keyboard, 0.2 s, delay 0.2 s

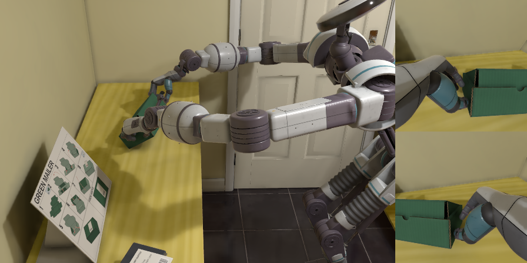R -194 1001 1885, -16 80 -58, -95 4 32, 15, tips 22 34 153, 23 83 155, 9 54 93. L -255 1005 1613, 6 81 59, 100 -4 -4, 30, tips 22 -33 153, 30 -83 154, 6 -83 155. Base. Camera 1902, -1 52 85, 100 1 0

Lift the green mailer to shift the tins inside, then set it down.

R> d3 f2 s1 i1 q1 j2 z3 thumb -1 -1 -1 L> d4 f3 s2 q1 j2 z3
